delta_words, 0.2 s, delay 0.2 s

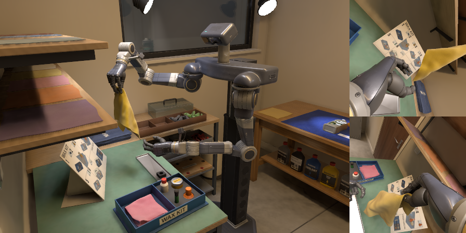R -288 309 1208, -3 99 -9, -34 -10 -94, 0, tips 14 39 125, 26 49 125, 4 50 126, -10 43 56, -22 42 51. L -145 571 1170, -62 -5 79, 78 -16 60, 44, tips 15 -18 124, 24 -76 126, 7 -77 125, -10 -40 66, -21 -39 59. Base. Camera 1576, -1 35 94, 100 3 0

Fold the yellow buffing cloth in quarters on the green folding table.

R right 3 up 12 near 6 ccw 8t504526490i494488495m501488493r500500500l501499500 L left 6 down 5 away 12 tipaway 13 ccw 5 tipleft 4 close 1t500500500i500500500m500500500r500500500l501500500 B500500500
